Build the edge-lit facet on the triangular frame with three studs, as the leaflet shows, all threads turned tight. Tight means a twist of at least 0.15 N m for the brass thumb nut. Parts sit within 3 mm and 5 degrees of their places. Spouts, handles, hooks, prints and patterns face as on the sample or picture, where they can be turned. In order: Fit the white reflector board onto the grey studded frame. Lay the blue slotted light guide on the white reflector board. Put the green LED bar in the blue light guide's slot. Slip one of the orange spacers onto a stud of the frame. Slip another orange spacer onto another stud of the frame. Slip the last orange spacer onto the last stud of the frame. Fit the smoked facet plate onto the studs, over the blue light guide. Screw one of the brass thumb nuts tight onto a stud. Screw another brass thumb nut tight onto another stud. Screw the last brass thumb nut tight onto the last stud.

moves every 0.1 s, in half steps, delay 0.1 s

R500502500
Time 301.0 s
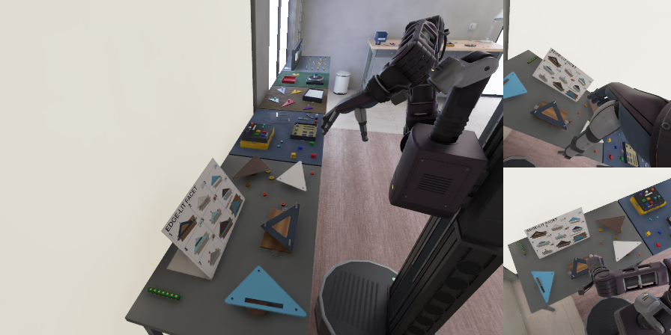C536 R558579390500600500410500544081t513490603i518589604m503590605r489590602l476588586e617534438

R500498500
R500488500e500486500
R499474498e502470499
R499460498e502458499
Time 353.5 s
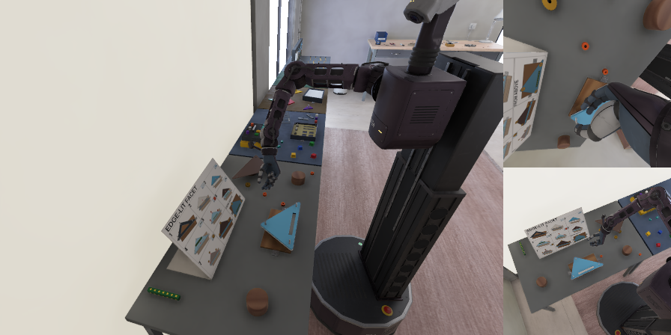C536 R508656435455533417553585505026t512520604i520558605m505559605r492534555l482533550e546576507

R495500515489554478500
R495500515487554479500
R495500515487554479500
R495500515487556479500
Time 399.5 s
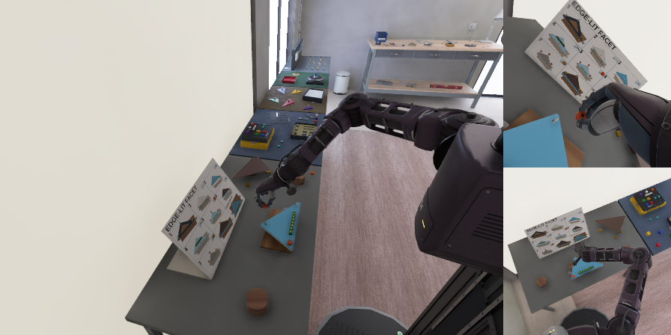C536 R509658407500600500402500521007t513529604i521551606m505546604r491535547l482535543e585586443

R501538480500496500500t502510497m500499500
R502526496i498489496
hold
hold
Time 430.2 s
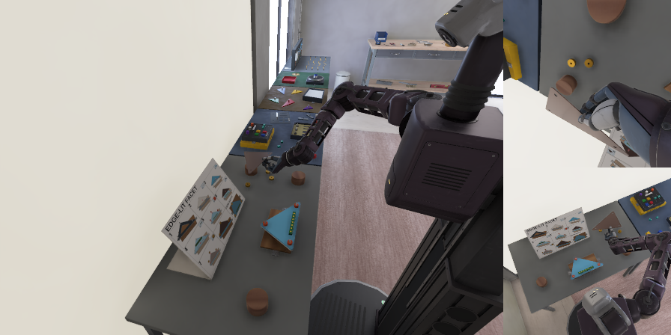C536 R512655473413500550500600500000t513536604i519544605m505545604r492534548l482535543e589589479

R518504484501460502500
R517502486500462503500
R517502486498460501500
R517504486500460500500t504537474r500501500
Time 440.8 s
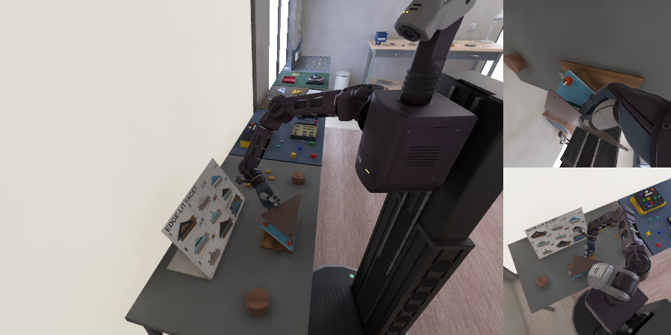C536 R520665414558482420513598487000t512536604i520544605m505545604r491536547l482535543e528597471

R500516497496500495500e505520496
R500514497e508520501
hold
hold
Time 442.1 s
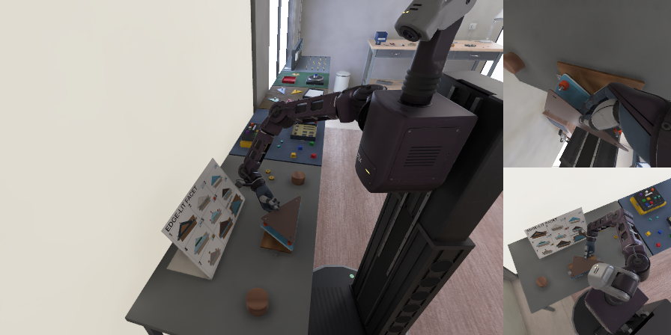C536 R520669413558480421514598486000t512536604i520544605m505545604r491536547l482535543e529601469

R502504499516500512500e510480523
R500502497517500514500e510478523
R500502497517500514500
R502502499517500514500e510480521
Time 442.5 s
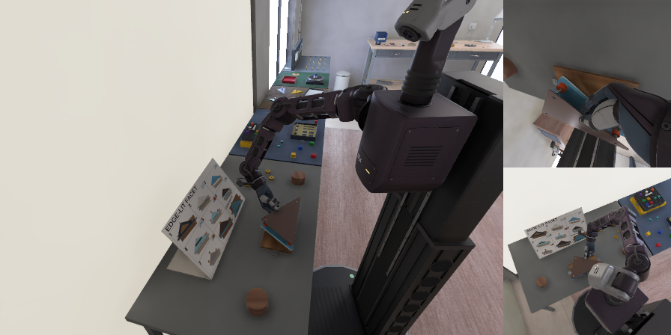C536 R520670413559494420506600497000t512536604i520544605m505545604r491536547l482535543e531599473

R502504499519500513500e511484519
R502504499519500513500
R502504499519498513500e502478511
R502504499516498512500e505484512
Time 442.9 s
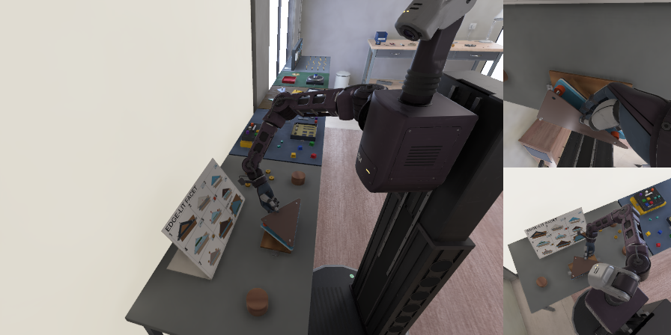C536 R520671413559510420497600509000t512536604i520544604m505544604r491536547l482535543e532595476

R500504497516498512500
R502504496519500513500e501480507
R502504496515500511500
hold
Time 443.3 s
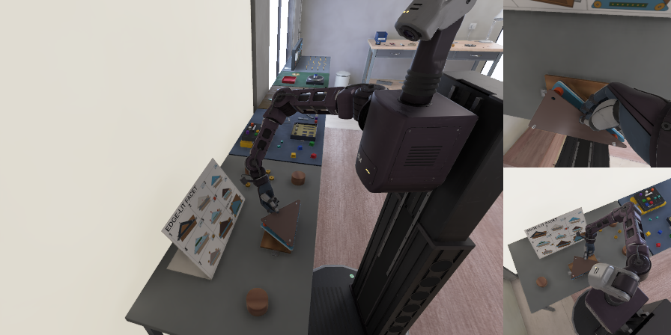C536 R520672413558525423488597522000t512537604i520544604m505545604r491536547l482535543e532592477

R500502497e504500505
Re503500503
R502502496
R505502496
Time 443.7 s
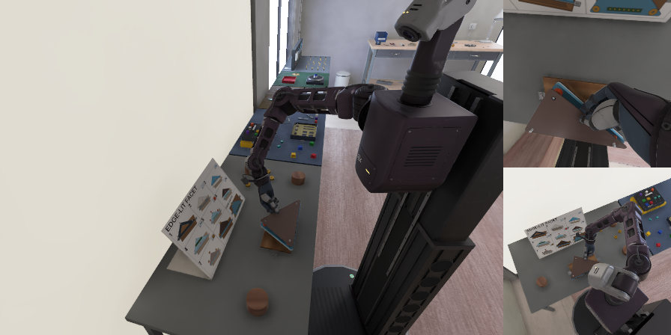C536 R520672413558528423485596524000t512537604i520544605m505545605r491536547l482535543e533592478

hold
R504502499
R504502499504500502500
R503502497511500506500t505535477e500488503
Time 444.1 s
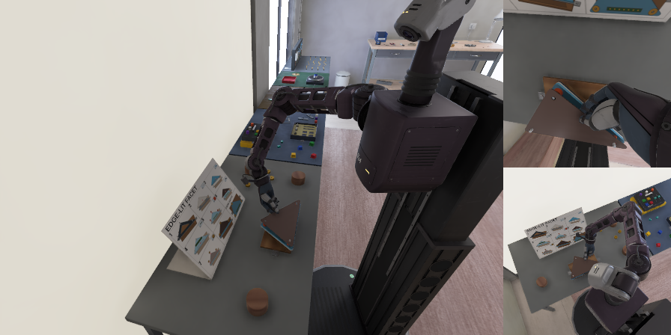C536 R520672413558528423485596524000t512537604i520544605m505545605r491536547l482535543e533592478

R502504496515498511500
R502504496514498509500e500490503
R502502496509500508500
hold
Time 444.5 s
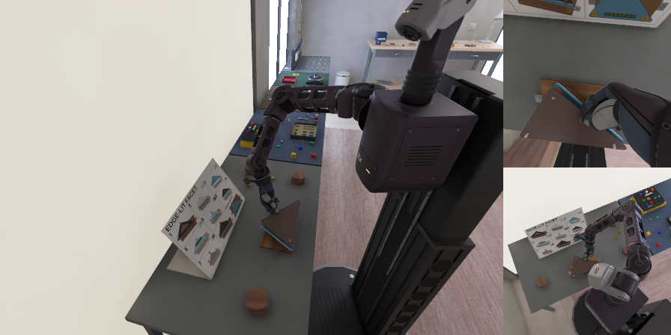C536 R520672413556538426480593532000t512537604i520544605m505545605r491536547l482535543e532590478

hold
hold
hold
R497504503t505532480i496484491m498480486
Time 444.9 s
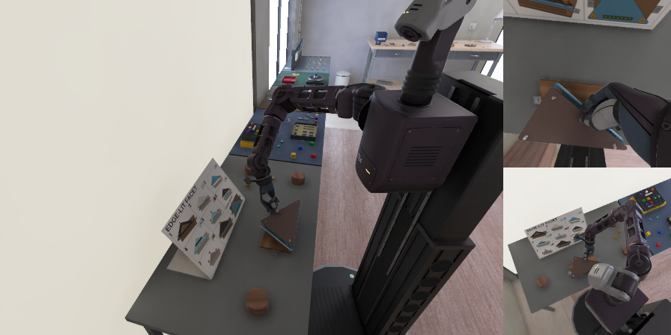C536 R520672413555540427478592534000t512537604i520544605m505545605r491536547l482535543e532589478

R492506509t502516494i498492497m499490495
R486506517t500499500i501500500m500501500
R480500526t500498500i501503500m500503500
R475478530501500502500t500497499i500505499m500505499
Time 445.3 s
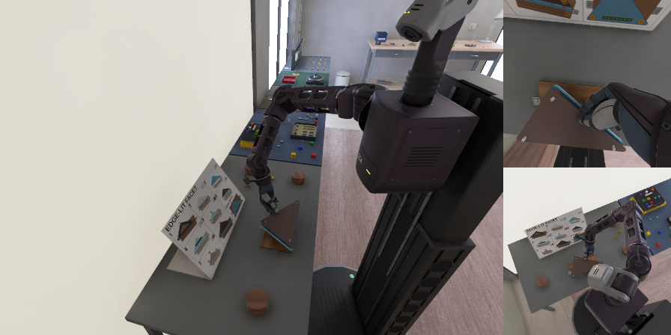C536 R519673414556540427478592534000t512535605i520545605m505546605r491536547l482535543e533590478

R479454524t500492500i500507500m500506500r500499502l500499502
R486436515r500499503l500499503
R494430508t500494501i500503501l501498503
R497444503r500499505l501499504
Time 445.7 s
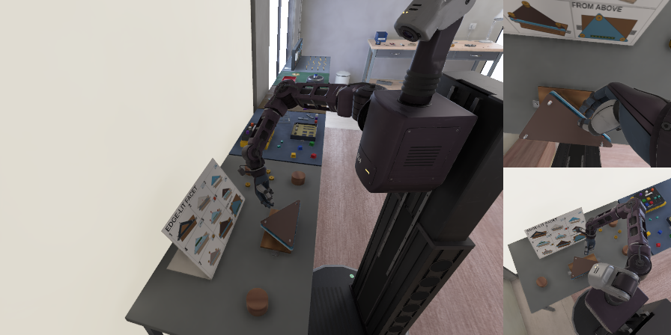C536 R515665420555541427478591534010t512529604i520551605m505551605r492535549l482534545e535585482

R498464501t501498500
R499484498r500500504l500500503
Rr500500502
hold
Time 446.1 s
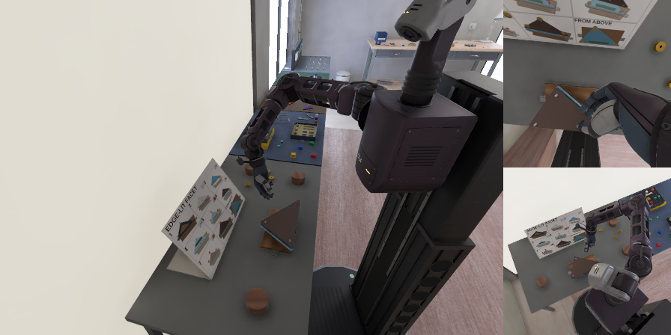C536 R514656421555541427478591534013t513526604i520552605m505552605r492534554l482533549e537581484

R502502499r500500501l500500501
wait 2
Rt500499500i500502500
Rt500492502i499511502m500494495
Rt499479502i498524502m499485480
Rt500469500i496530499m500484466
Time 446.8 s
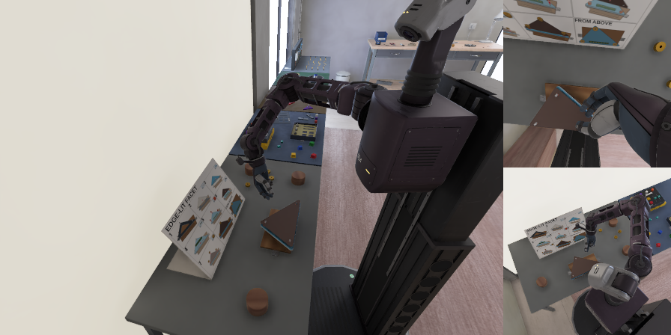C536 R514656421555541427478591534016t513524605i520555606m505551604r492534555l482533550e537581484

Rt500472497i493525496m500492466
hold
Rt500492498m501501491
hold
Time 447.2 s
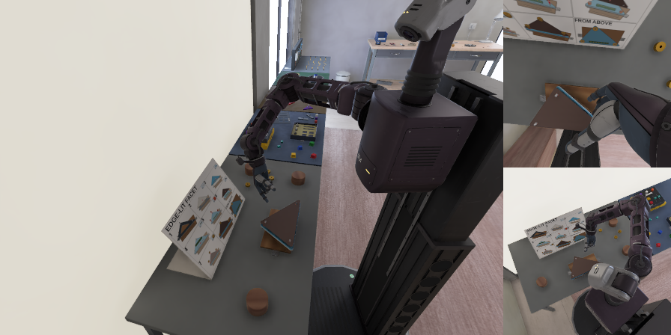C536 R514656421555541427478591534057t513492604i514587604m505536566r492534555l482533550e537581484

Rm500500498
hold
R500500497500502500500
R498498494497508497500
R494492490493520492500e503490503
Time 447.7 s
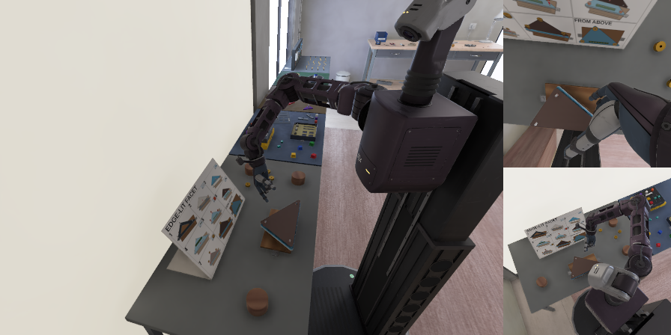C536 R514656420555540426478591534061t512489603i513589604m505536562r492534555l482533550e537581484

R488484484491536487500e505486506
R479476479488552484500e512488511
R467468478483566478500e520490517
R454462481479578470500e519488515
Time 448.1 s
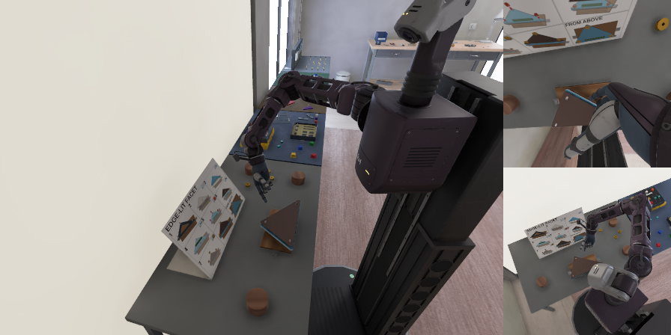C536 R510652417535530411497595531061t512489603i513589604m505536562r492534555l482533550e538579485

R443458489476592463500e526490520
R429454501472602456500e526486520
R421456519468612448500e530488522
R414460538463620439500e530490522
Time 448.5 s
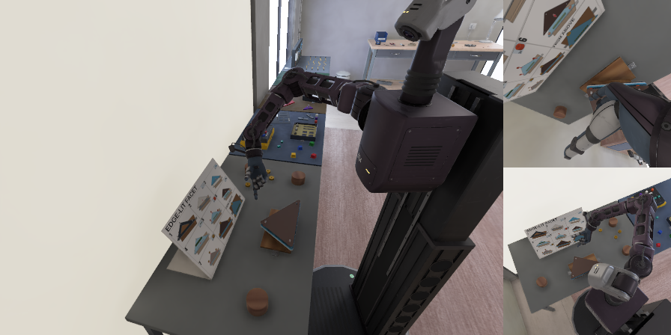C536 R495642415477511403536593502061t512489603i513589604m505536562r492534555l482533550e542577488

R415468561458624433500e535490525
R421478583454626429500e537490524
R434490600447628424500
R453506610443626422500
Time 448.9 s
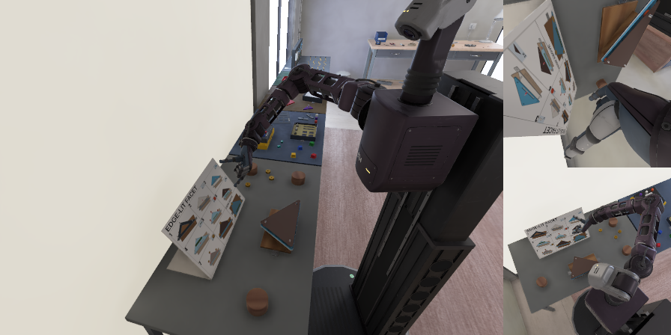C536 R476636431414517452548561437061t512489603i513589604m505536562r492534555l482533550e549576492

R474518616439624424500
R495528610437620425500
R516536600437616428500
R533540586437610431500e532490512
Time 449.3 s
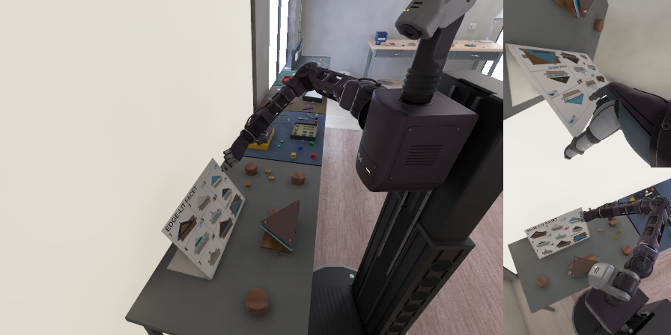C536 R472641456420559513491510401061t512489603i513589604m505536562r492534555l482533550e556575496

R545540570439600436500
R552538553443590441500
R550532536450580448500
R548526522456568456500
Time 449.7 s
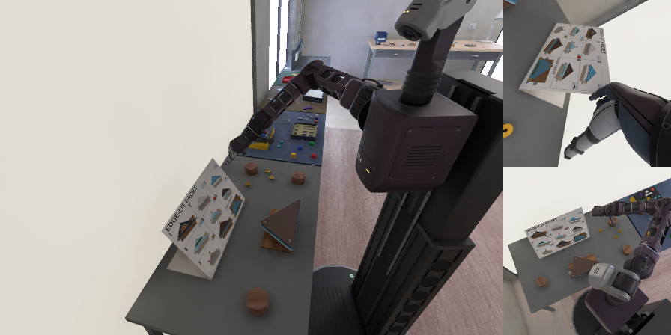C536 R482650471468593520429491430061t512489603i513589604m505536562r492534555l482533550e562574498

R543522513464558465500
R535516507472544471500
R524512500482530479500
R513506497489516488500
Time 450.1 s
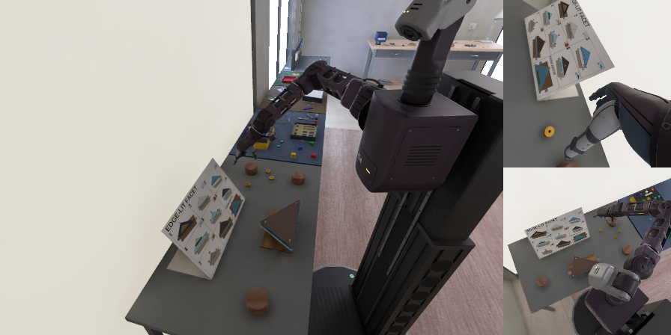C536 R492654473497600503407498463061t512489603i513589604m505536562r492534555l482533550e566575500

hold
hold
hold
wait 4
R500502497
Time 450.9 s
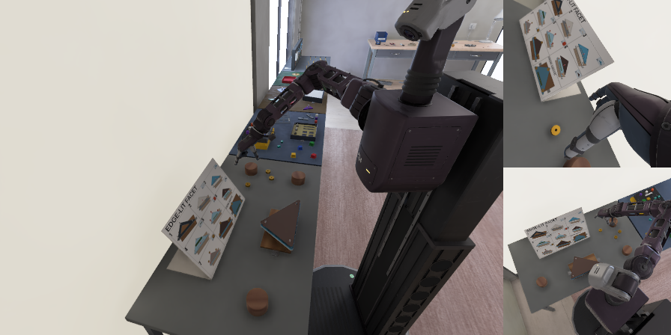C536 R493654473500600500406500467061t512489603i513589604m505536562r492534555l482533550e566575500

R500506497t500506502i500489502
R500518497t500512501i500483501
R500532497i500484501
R499556498t500511500i500488500
R499574498t500510500i500494500
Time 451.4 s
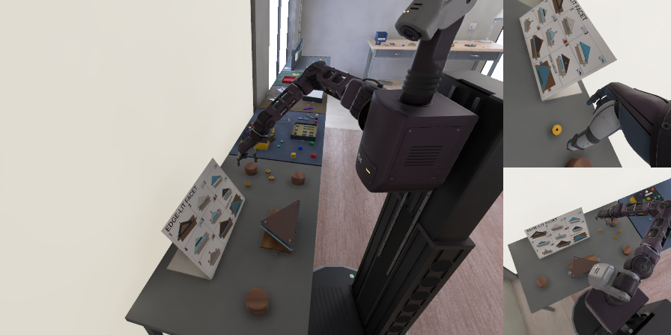C536 R493657473500600500406500467043t513500605i513573605m505536562r492534555l482533550e565575499

R502578496t500512500i500495500e488550492
R502572496t500501500i500498500e498556494
R503552500t501511499i501486498m500500499r500500499l500500499e502538496
R502532499t500503500i500498500m501500500r500499500l501500500e496520495
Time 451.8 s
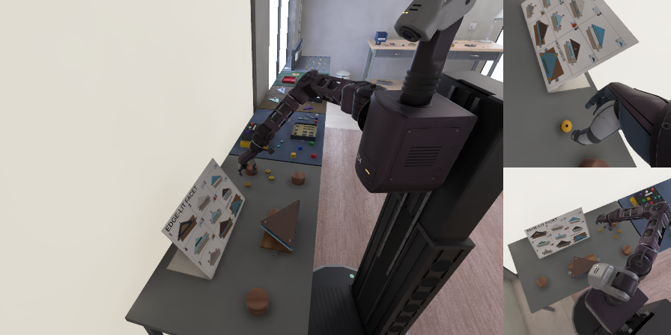C536 R492672473500600500406500467028t513510605i513566605m505536562r492534555l482533550e560584497

R502516496t500504500r500499500e499508498
Rm500500501r500500501e497498500
hold
hold
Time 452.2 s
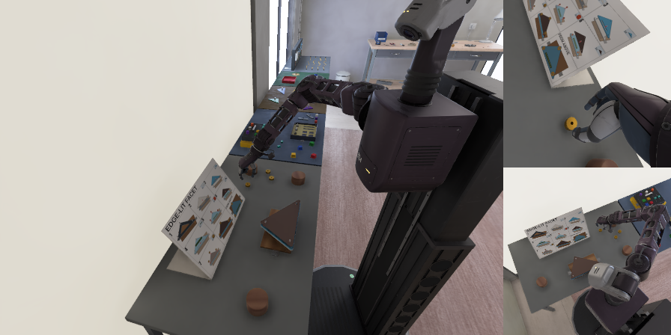C536 R492676473500600500406500467023t513514605i513564605m506536562r492533555l483533550e559587497

hold
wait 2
R502518499500502500500
R502534499
R502544499
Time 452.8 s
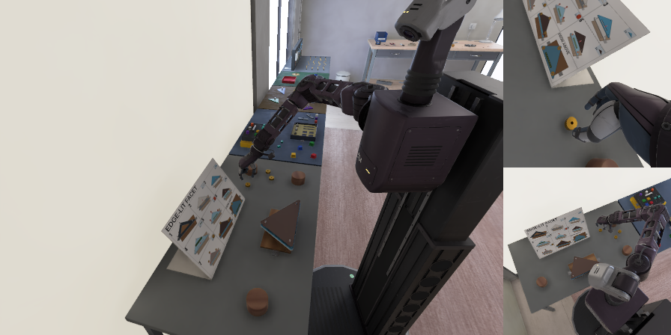C536 R492677473500600500405500468023t513514605i513564605m505536562r492534556l483533550e559588496

R500542497
R500538497
R500528497
R502516499
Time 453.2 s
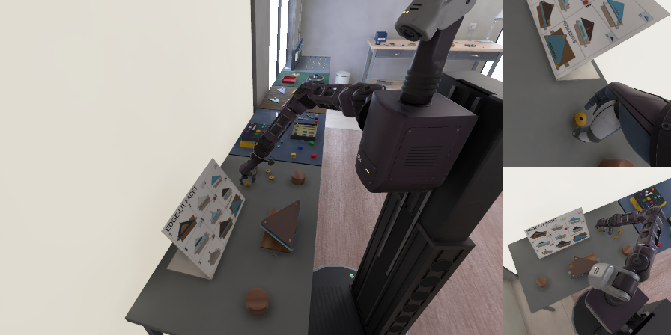C536 R492685473500600500405500468023t513514605i513564605m505536562r492534556l483533550e557593494

hold
hold
R502502499
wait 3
Rt500506500i500495500
hold
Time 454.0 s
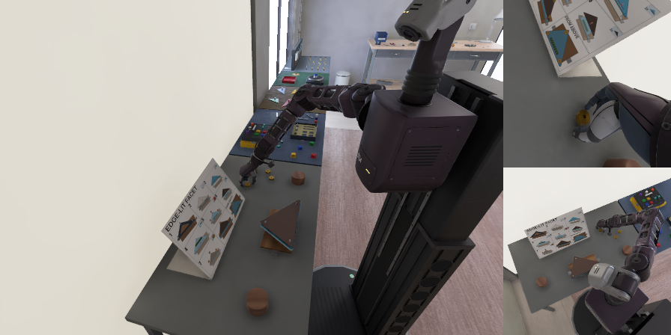C536 R492687473500600500405500468023t513514605i513564605m505536562r492534556l483533550e556595494

Rt500506500i500495500
Rt500505500i500495500
Rt500505500i500495500
Rt500505500i500495500
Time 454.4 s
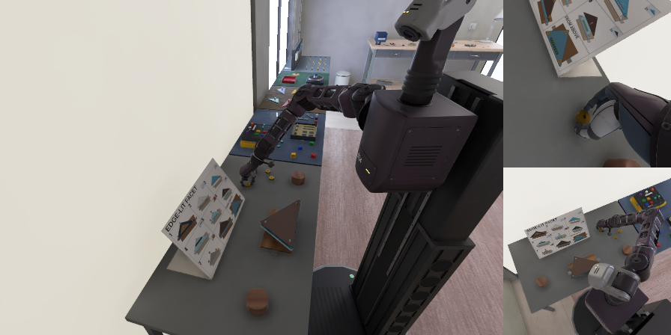C536 R492687473500600500405500468014t513521605i513559605m505536562r492534556l483533550e556595494

Rt500501500i500499500
Rt500506498i501494498m500500499r500500499l500500499
Rt501512496i502488496m500500497r500500497l500500498
Rt501515495i502485495
R500492497m500500497l500500498
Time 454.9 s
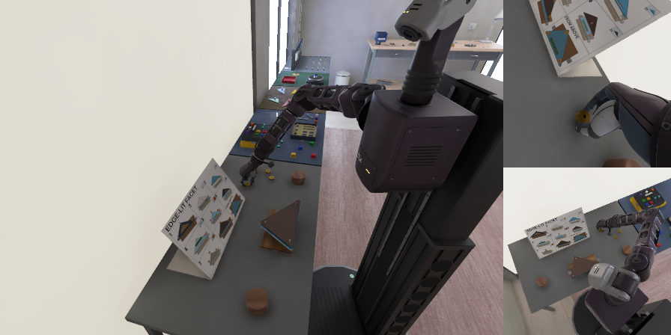C536 R492687473500600500405500468010t513523604i513556605m505536561r492534555l482533549e556595494

R500478497t501512497i501488497m500500497r500500498l501500498
R500454497501500502500t501506498i501493498r500500498
R502430496t501505499i501494499m500500497r500500498l500500498
R503416497t500507498i501492498r500500498l500500498
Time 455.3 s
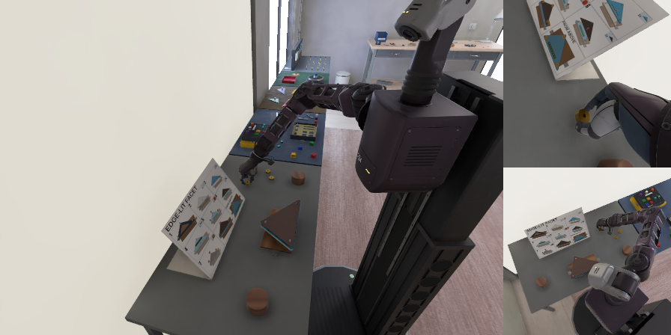C536 R492682473500600500405500468009t513524604i513555605m505537558r492534552l483533547e558592495

R503410497t500509498i501491498m500500497r500500498
R504414489500494500500t500511497i501490497r500500498l500501498
R506420476499484498500t501512497i502488497r500501498
R510442460499470498500t501514496i502487496m500501499
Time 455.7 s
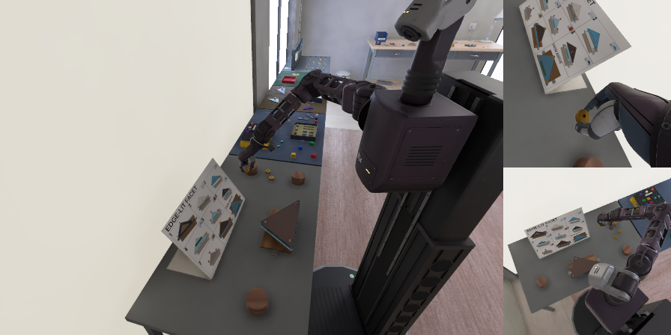C536 R492665473499600501406500467010t513524604i513555605m505537554r492533550l482533545e564582499

R514472446500456500500i502486496m500501499l500501499
R514492437500448500500t501515496m500501499r500501499
R514500434500446500500t502515496
R516502436500448500500
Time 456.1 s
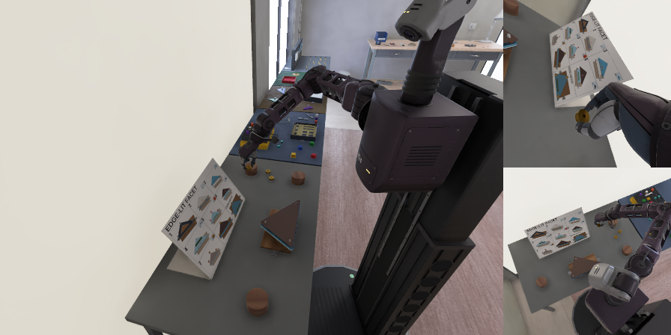C536 R495657464500600500418500443009t512524604i513555605m505538553r492534548l482535543e565579499

R516502436500448500500
R516502436500446500500t501514496i502485495r499501499
R516502436500446500500
R517502437500446500500
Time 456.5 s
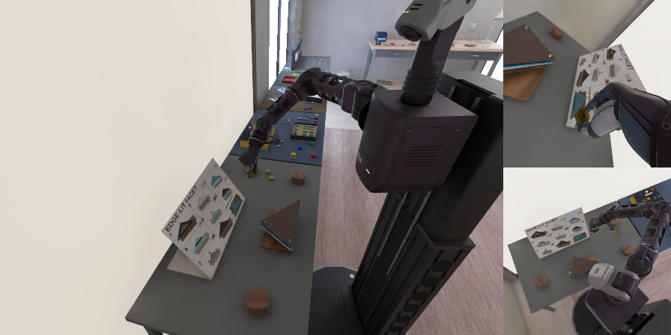C536 R498657451500600500445500417009t513525604i512555605m505538553r492535547l482535543e559581497

R514500437500446500500
R516500436500446500500
R516502436500448500500
R517502437500448500500e456502474
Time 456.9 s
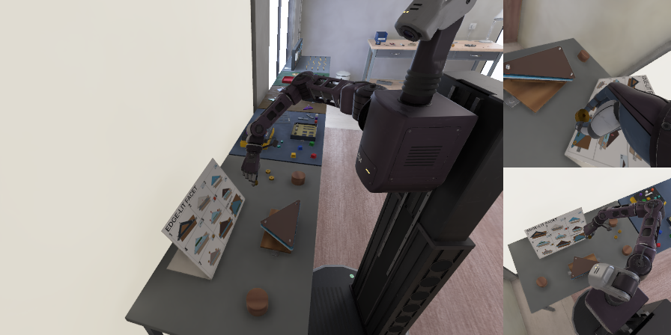C536 R501657438500600500480500402009t513525604i513555605m505538553r491536547l482535543e552583494

R515500439500448500500e451504468
R514500437500446500500e451504466
R516502436500448500500e450506461
R516502436500448500500e449504457
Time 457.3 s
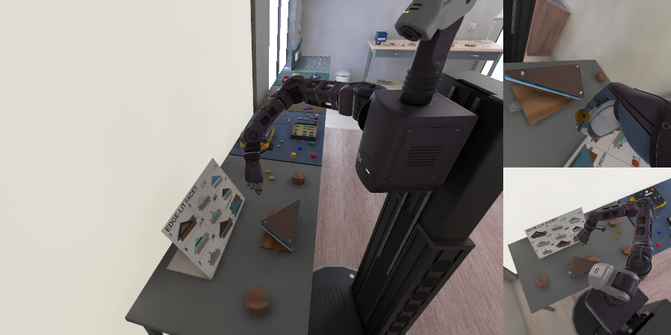C536 R504657426500600500517500401009t513525604i513555605m505538553r491536547l482535543e542585487

R517502437500448500500e447502451
R517500437500448500500
R517500437500448500500t500512496i502488496
R515508441500452500500t500507498i501492498
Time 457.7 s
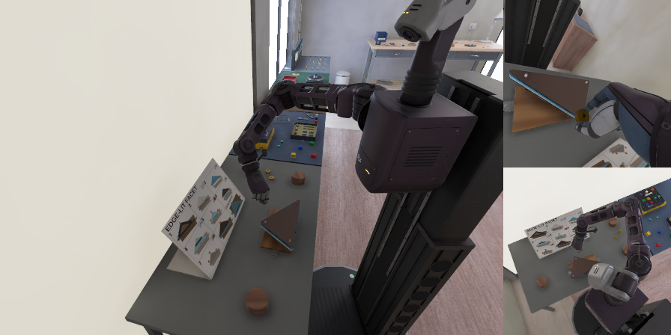C536 R507657413500600500552500414009t513525604i513555605m505538553r491536547l482535543e531586477

R512522450500458500500t500506499i501494499
R508530467500472500500t501508498i502492498m500500501r500500501
R505530482500486500500t501507498i501493498
R503522495
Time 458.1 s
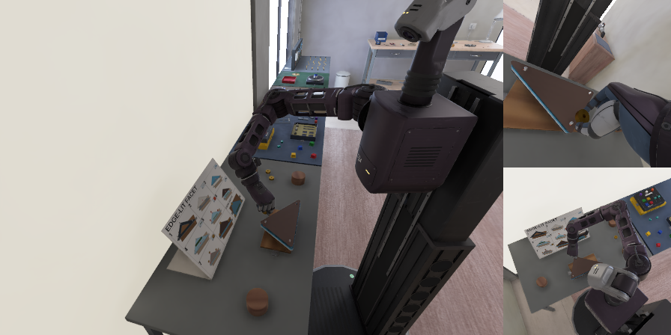C536 R509660403500600500574500433010t512524605i513555605m505538553r491536547l482535543e523590466

R502512499l500500501
R502504499m500500501
hold
hold
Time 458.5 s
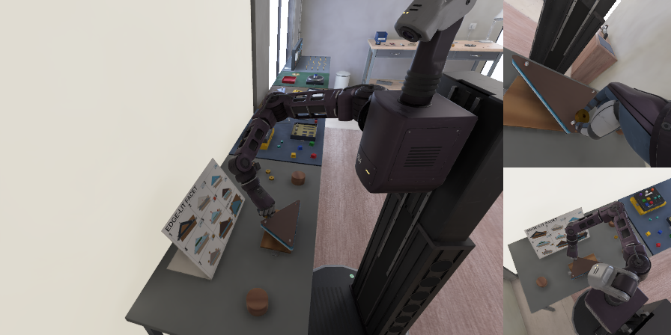C536 R509663403500600500575500434010t513524604i513555605m505538554r491536548l482535544e523592465

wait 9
R502504499
R500508497
R500512497
R500512497
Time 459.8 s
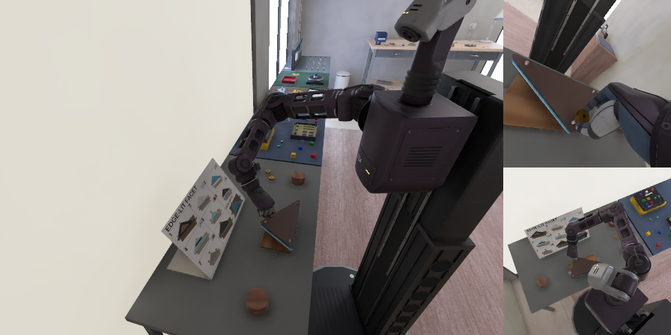C536 R509664403500600499575500434010t513524604i513555605m505538554r491536548l482535544e523592465

R500512497
R500512497
R500512497
R500512497
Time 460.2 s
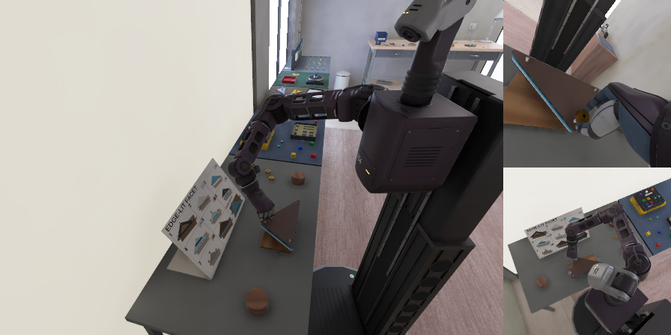C536 R509666403500600500575500434010t513524604i513555605m505538554r491536548l482535544e523593464

R500512497
R500512497e497496497
R503514497
R503512497
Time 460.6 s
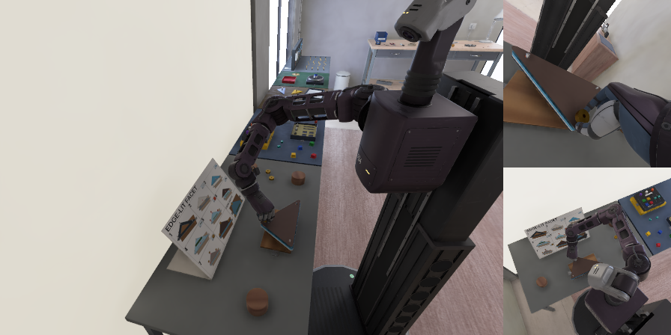C536 R509669402500600499575500434010t513524604i513555605m505538554r491536548l482535544e522595463

R502512499
R502510499
hold
R502500499t501509498i502492498
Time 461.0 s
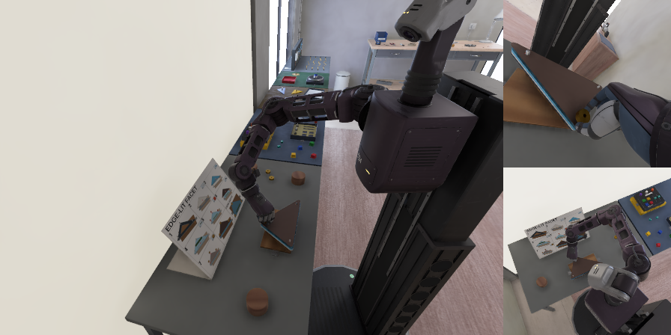C536 R509670402500600499575500434010t512524604i513555605m505538554r491536548l482535544e522595462

Rt501510498i501491498m500500499l500500499
Rr500500499
Rt501509498
Rm500500499r500501499
R502502499
Rt501507498i501493498
R504500499t500502500i500498500r500499500
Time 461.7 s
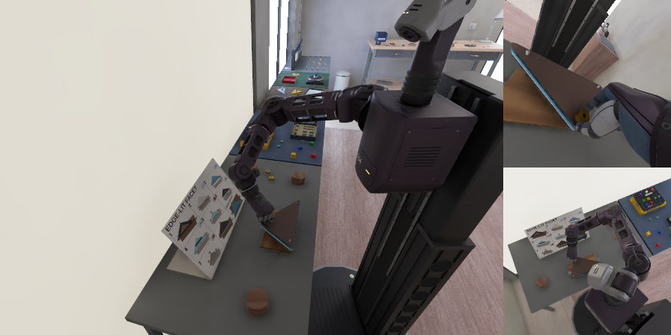C536 R509670402500600499575500434009t512524604i513555605m505538553r491536547l481535543e522595462

R506498498t500499500i500501500m500500501
R507498496t500497500i500503500
R510498496502502499500t500496500i500505500
R521498500t501494500i500507500m500500502r500499503l501498502
